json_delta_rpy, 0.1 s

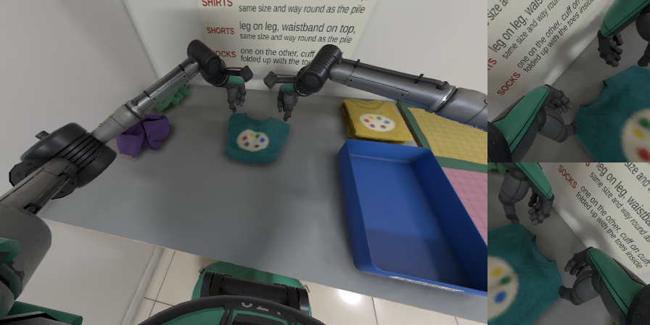R 641 -45 69, 1 0 -100, 96 28 1, 32, tips 15 24 124, 21 70 126, 4 71 125, -12 71 122, -27 73 109. L 661 122 69, 0 -1 -100, -95 31 0, 27, tips 16 -27 123, 21 -70 125, 4 -70 125, -13 -71 121, -27 -73 109. Base. Head 9 43. Camera 169 12 431, 56 11 -82, 15 -99 -3

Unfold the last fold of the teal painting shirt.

{"right": {"position": {"x": 0.5, "y": -1.4, "z": -6.2}, "rotation": {"roll": 0.0, "pitch": 0.0, "yaw": -1.4}}, "left": {"position": {"x": 2.8, "y": -0.9, "z": -6.2}, "rotation": {"roll": 0.0, "pitch": 0.2, "yaw": 1.0}, "grip": 0.32, "thumb": {"thumb_x": -0.5, "thumb_y": 3.9, "thumb_z": 0.8}, "index": {"index_x": 0.0, "index_y": -1.4, "index_z": 1.0}, "middle": {"middle_x": 0.0, "middle_y": -1.2, "middle_z": 0.6}}}
